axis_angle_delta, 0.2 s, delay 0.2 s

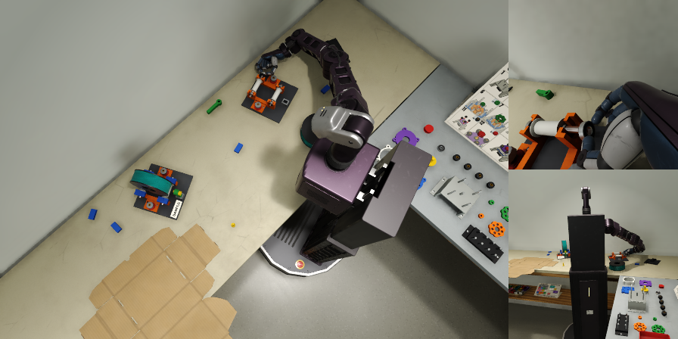R 468 -358 33, -15 90 -41, 98 9 -16, 9, tips 13 23 91, 15 52 91, 6 38 53, -9 36 47, -18 35 43. Base. Camera 84 349 1305, 16 -25 -96, -86 -51 -1

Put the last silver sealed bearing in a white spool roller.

position: 0.1 0.5 0.0; rotation: 0.45 -0.17 -0.88 1.1; gripper: 0.0; thumb: -0.1 0.3 -0.2; index: 0.0 -0.5 -0.2; middle: 0.0 0.0 0.0; ring: 0.0 0.0 0.0; little: 0.1 -0.1 0.0
base: 0.0 0.0 0.0
